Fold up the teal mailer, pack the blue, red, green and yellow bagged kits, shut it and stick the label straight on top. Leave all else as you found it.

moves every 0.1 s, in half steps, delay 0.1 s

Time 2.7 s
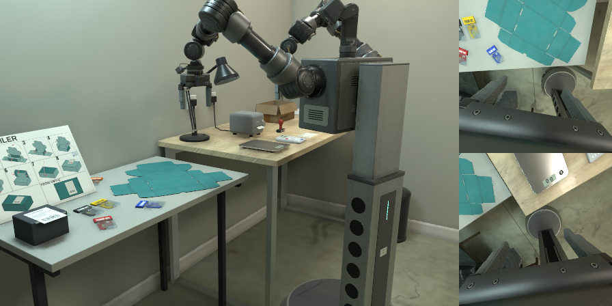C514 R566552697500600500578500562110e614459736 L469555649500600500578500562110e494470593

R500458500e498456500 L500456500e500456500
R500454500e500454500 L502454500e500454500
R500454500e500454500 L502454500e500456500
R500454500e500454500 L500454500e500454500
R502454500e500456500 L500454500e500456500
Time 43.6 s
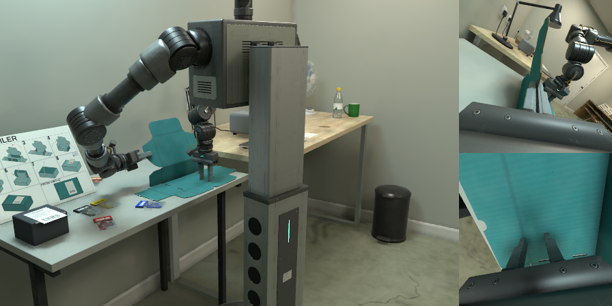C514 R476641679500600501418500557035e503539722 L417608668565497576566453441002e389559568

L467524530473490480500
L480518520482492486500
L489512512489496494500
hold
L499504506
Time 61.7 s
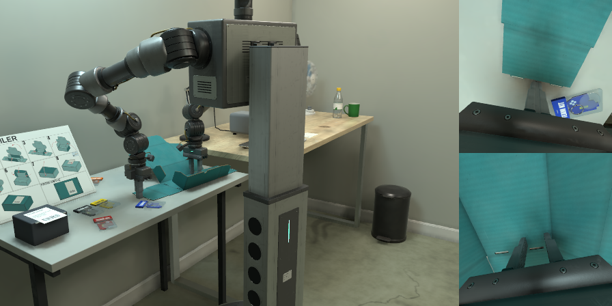C514 R463641700500600501418500558035e503533725 L414642626500600500577500436000e378533593

L506502509
L506498509
L506490509
L508476510
L510462512
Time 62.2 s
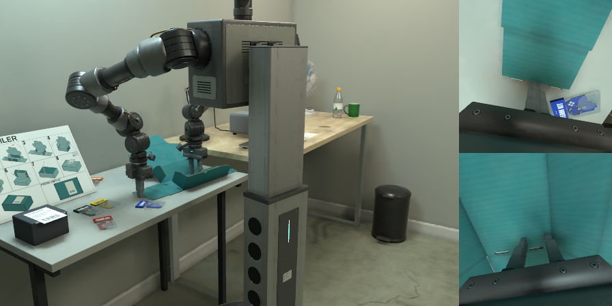C514 R463641700500600501418500558035e503533725 L414641627499600500577500436000e378533595

L513448519
L517438526
L524432533
L527432538e502454543
L531434541
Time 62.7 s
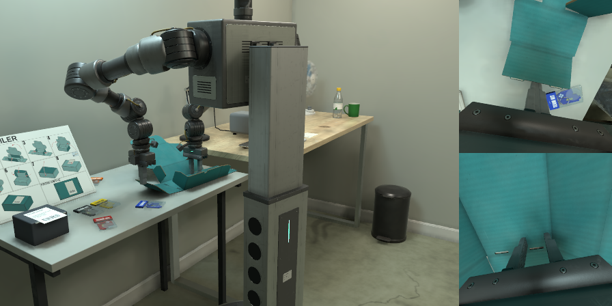C514 R463641700500600501418500558035e503533725 L418627631500600500577500436000e377526598

L534438544
L538446546
L537454548
L540462553
L546470558e537468573
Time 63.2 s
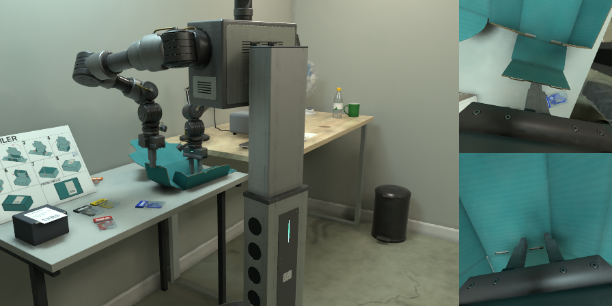C514 R463641700500600501418500558035e503533725 L426614641500600500577500436000e380517611

L554482566e549478581
L557494573e555488580
L559508573
L555516570
L542520553
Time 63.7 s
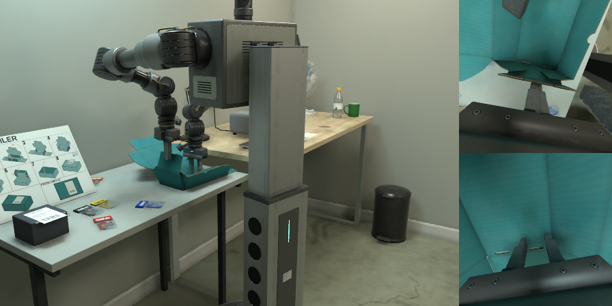C514 R463641700500600501418500558035e503533725 L440611658500600500577500436000e392513630

L523514529
L483496482
L447484438
L420488409
L412504399
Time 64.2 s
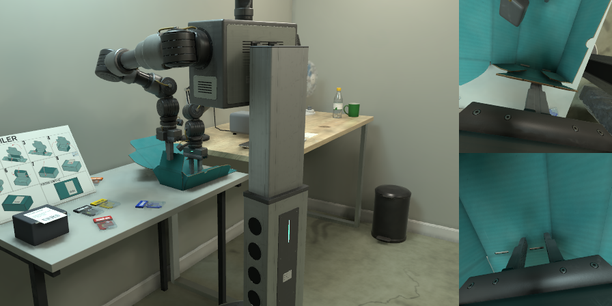C514 R463641700500600500418500558035e503533725 L438611655500600501577500436000e393515631

L419524406505502495500
L427536414512502490500
L439528429520500484500
L452512442522500480500
L467502463520500482500
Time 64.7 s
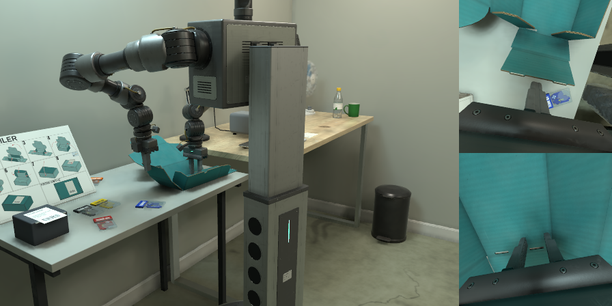C514 R463641700500600501418500558035e503533725 L421616635506599508576500435000e374518596

L478500477515500487500
hold
hold
L500500502
hold
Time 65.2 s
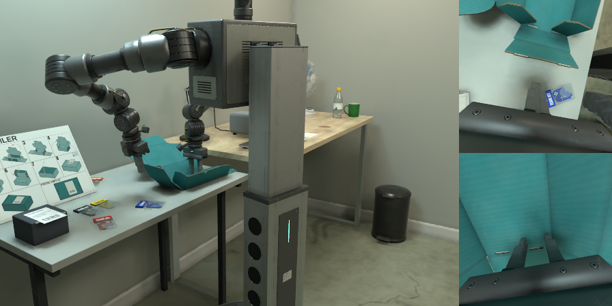C514 R463641700500600501418500558035e503533725 L417616629516597519576500435000e370519575

hold
hold
hold
L505492507496460481540
L510482512489422461540
L509476514486400448540e500500451
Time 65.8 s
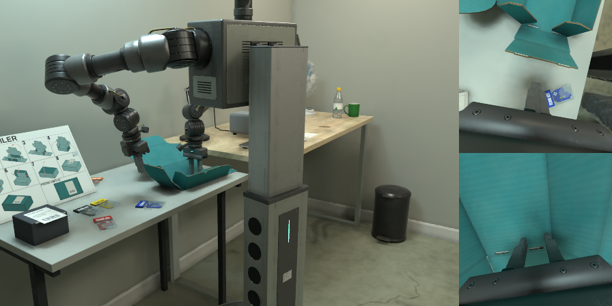C514 R463641700500600501418500558035e503533725 L417616629516597519577499437000e370519574

L511478515486398446532e501502445
L513482519488398449500
L516488520488402449500
L516498522486402448500
L518510524487406451500
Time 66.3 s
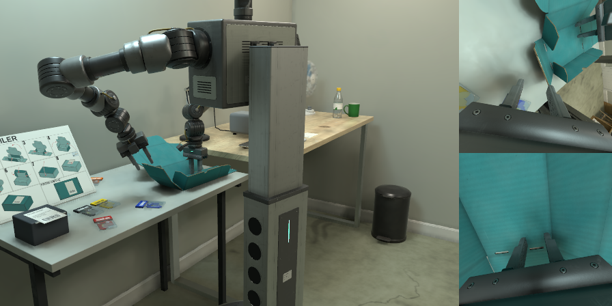C514 R463641700500600501418500558035e503533725 L420611633536588532589458517047e371522560

L522528531490436467500
L526542534497468485500e510540522
L524542533
L516530522
L508514512500500500500
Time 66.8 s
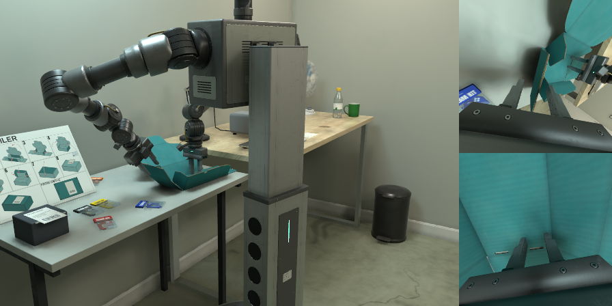C514 R463641700500600501418500558035e503533725 L426617640538580546551440561047e374531560

hold
L500502502
hold
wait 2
L500500502500500500460
L498500502500500500460
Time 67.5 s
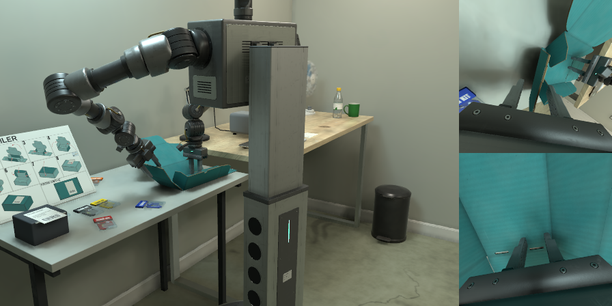C514 R463641700500600501418500558035e503533725 L427619641538580546551440561047e374533561

L498500502500500500460
L498502502500500500460
L500502502500500500470
hold
hold
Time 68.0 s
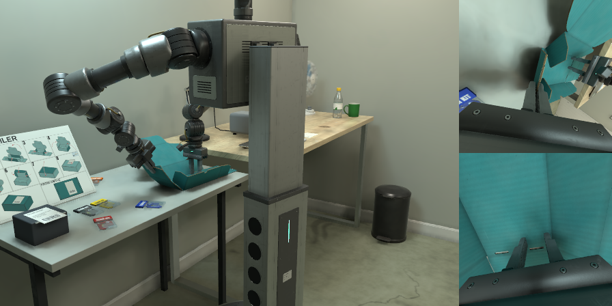C514 R463641700500600501418500558035e503533725 L427619641538580546551440561003e374533561

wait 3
R503510496
R503488496
R503462496
R500452500
R502460500
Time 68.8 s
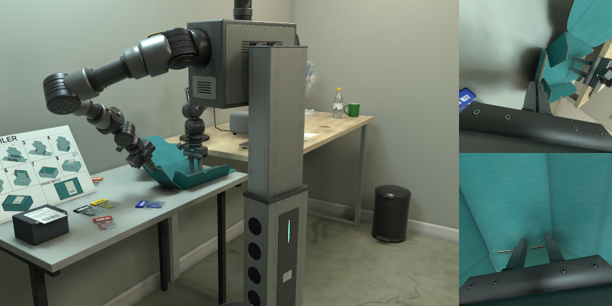C514 R464639699500600500418500558035e504532726 L427619642538580546551440561002e374533561

hold
R500494500
hold
hold
hold
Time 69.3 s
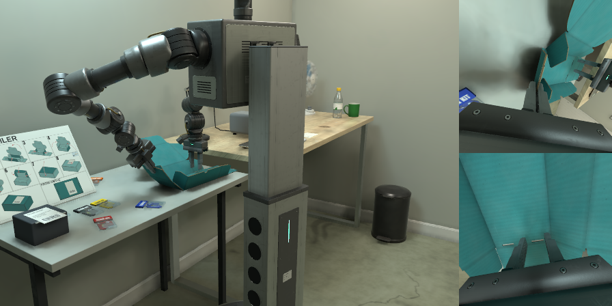C514 R464633699500600501418500558035e504528728 L427619642538580546551440561002e374533561

hold
hold
L502500498
hold
hold
L502500500
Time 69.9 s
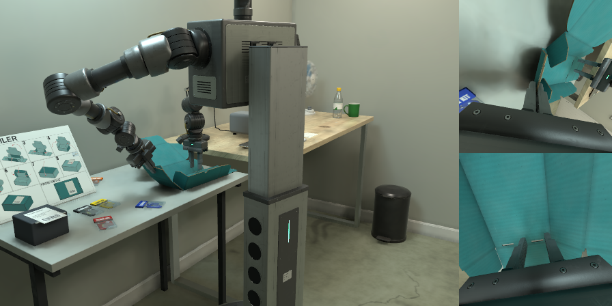C514 R464633699500600501418500558035e504528728 L427619642538580546551440561002e374533561

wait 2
R489500492500500500465 L489500492
R475500483 L477500481
R454500466500498500500 L456500465
R436500453 L438500451500498500500
R422500442500498500500e430504431 L424500440500496500500
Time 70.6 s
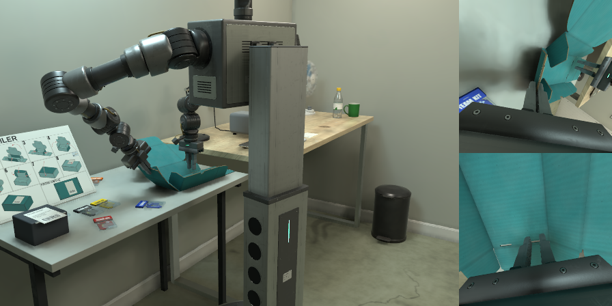C514 R457633695500600500418500557010e500529724 L422619637538580546552440561002e374531557

R414500438500498500500 L419500435
R416500440 L421502437500496500500e503466442
R425500446500498500500 L429500445
R445500460 L449500459
R462500474 L465500473
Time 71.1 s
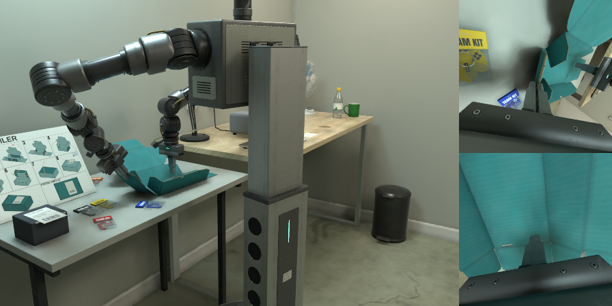C514 R437633681501600500417501556000e484530705 L403619622538580547550440562002e375524542

R484500489 L484500489
L495500497
L502500502500498500500
hold
hold
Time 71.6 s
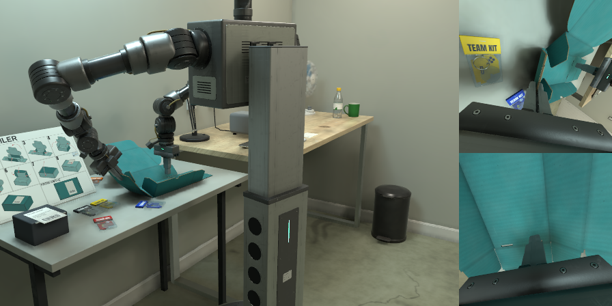C514 R434633678500600500417500556000e480531699 L400620620537580547549440563002e375522539

hold
R515500509 L500500498500500500540
R535500519 L500500500500500500540
R557500532495500503500 L500500500500500500540
R572500539491500506500 L500492500500502502540
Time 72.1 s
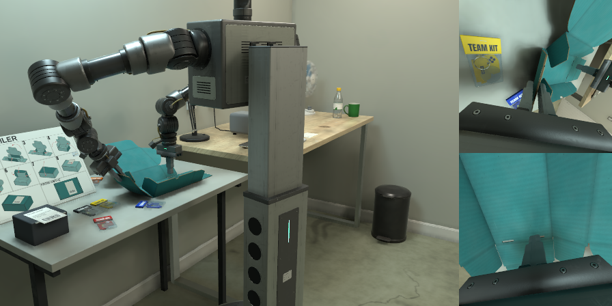C514 R438633680500600500417500556000e482531703 L399620619537580548549440563019e375522539

R592500551478502516500e613500629 L491458484499512506540
R608500552467504524500e663504647 L485424475497528514540
R623502529458506528500e692522632 L500414490497554526540
R626508490455506530500e699538597 L529426520495580538527
R621512457457506532500e690550558 L548456548493592544500
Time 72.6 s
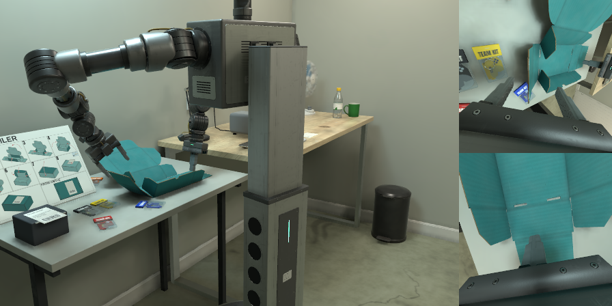C514 R463634689483596477419500558000e513532733 L399606617538585537571448548091e374515537

R607516436457506530500e674556528 L553482563493596546500
R560522414464504526500 L555500570493594544500
R512528407474502519500 L555506572493594544500
R491520433485502511500 L555512572493594544500e521488710
R493508472 L551522569494590542500
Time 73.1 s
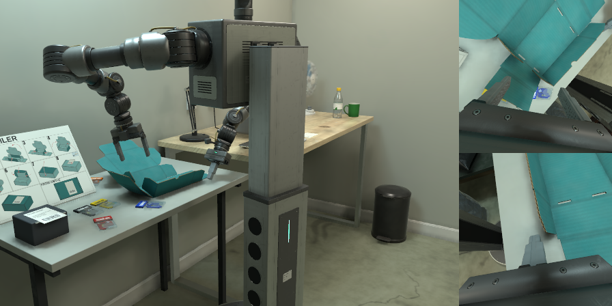C514 R480638673464581454421500561000e546547738 L411603631522597509597479485096e369511575

L547546560495568534500
L539576549498540520500
L523604527500518510500
L507620507e529582518
L498624498e525582499
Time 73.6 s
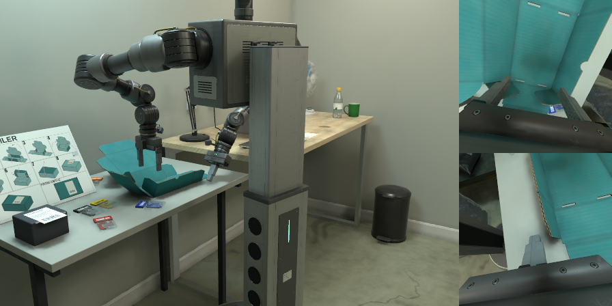C514 R479639670462579452421500562000e546549736 L421620646500600500579500438096e380520610

L498618498e525578495
L500584498
L500544498
L500520500
L498516498
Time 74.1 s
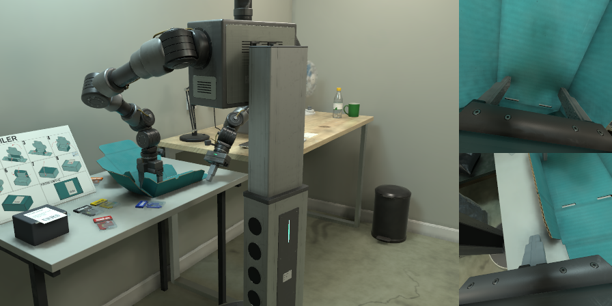C514 R479639670462579452421500562000e546549736 L421641645500600500579500439096e386535610

hold
hold
hold
hold
L498514498
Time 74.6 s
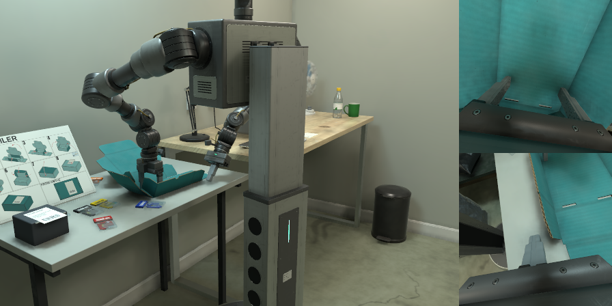C514 R479639670462579452421500562000e546549736 L421641645500600500579500439096e386536610

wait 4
R496500501
hold
hold
hold
R488500508
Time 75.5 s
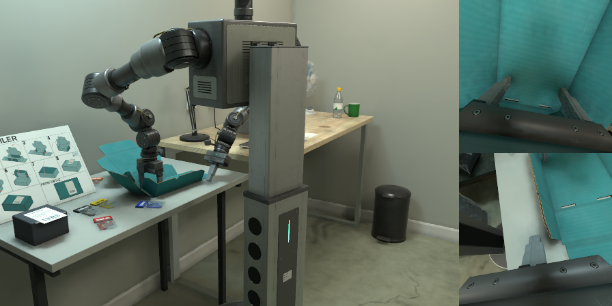C514 R479639670462579452421500562000e546549736 L421641645500600500579500439096e386536610

R475500515
R458498526
R449496531500502500500
R438484535
R431474531e449474502
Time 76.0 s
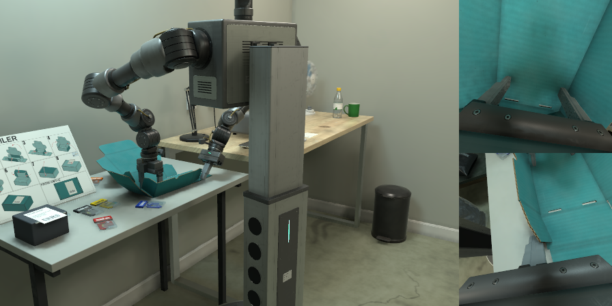C514 R471638675462579452422500562000e542548736 L421641645500600500579500439096e386536610

R424472515
R420474492
R429484468
R436492451
R458506436
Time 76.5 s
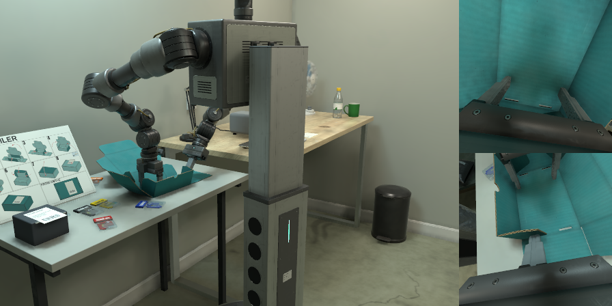C514 R455633675462579452422500562000e528544734 L421641645500600500579500439096e386536610

R475514432
R494518440e477522473
R504518450
R508514469
R504506491
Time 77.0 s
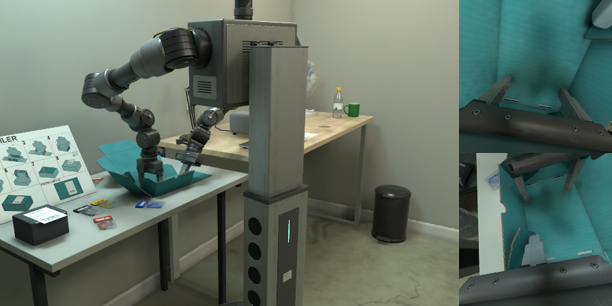C514 R450636659462579452422500562000e519550726 L421641645500600500579500439096e386536610

R495490534
R494480570
R515480589
R537490591500500498500
R538504605508500491500
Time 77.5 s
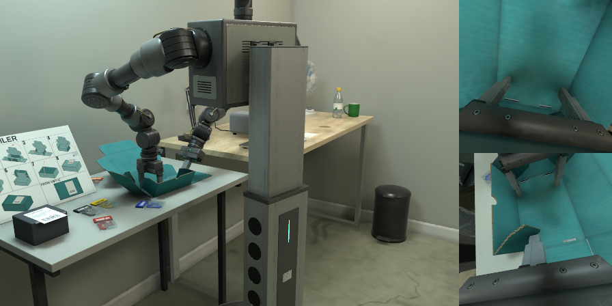C514 R452633672461579452422500563000e523546730 L421641645500600500579500439096e386536610

R516516624517500485500e497454524
R482520633525500478500
R452520629527500477500
R422516613520500484500
R402514593507500495500
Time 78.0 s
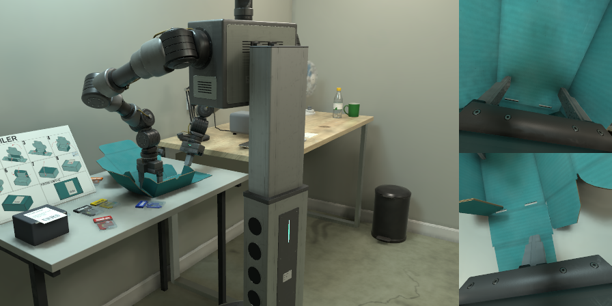C514 R452636699472589465422500563000e520537734 L421641645500600500579500439096e386536610

R395514548483500513500
R401514505466500528500
R453504470468500526500
R514484450
R548472444 L498514498500500500500
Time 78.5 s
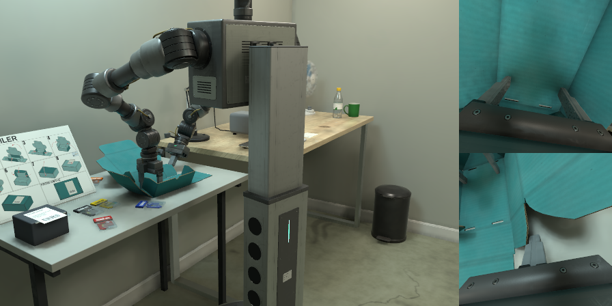C514 R431638707463580452422501562000e504543720 L421641645500600501579500439096e386536610

R551472441
R529476434507502497500
R504468429520504492500
R483472423529504487500
R467486422533504486500
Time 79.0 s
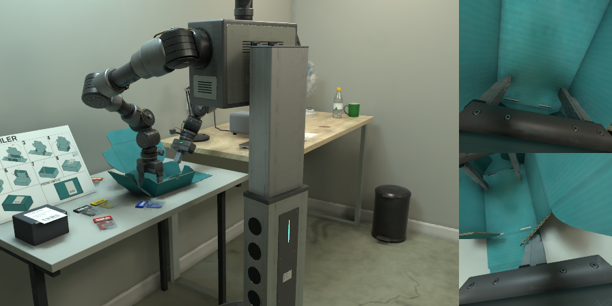C514 R439631694463583458423498564000e517540731 L421641645500600500579500439096e386536610

R456508432531504486500
R448526445531504488500
R448538465527504489500
R451540482524502491500
R464532495516502493500
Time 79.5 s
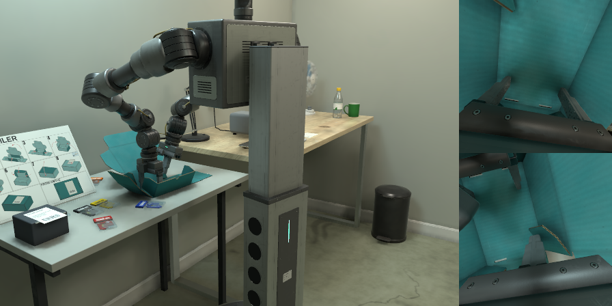C514 R428634679472595485425489565000e498539717 L421641645500600500579500439096e386536610

R480518500
R513492507493500503500
R544462513478498508500
R566452540467496514500
R567462564460494517500
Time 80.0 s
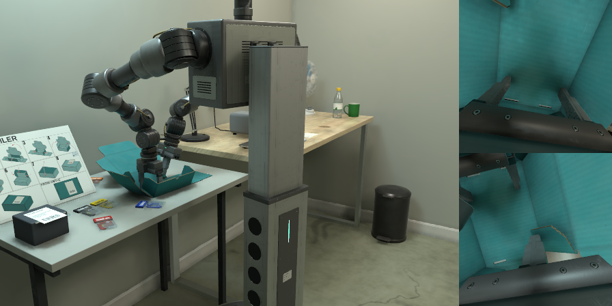C514 R430632680471594481425490565000e497540715 L421641645500600501579500439096e386536610

R578486571475496505500
R597506556500498490500e567482552
R609512548524498474500
R609508556536498464500
R596500570538498461500
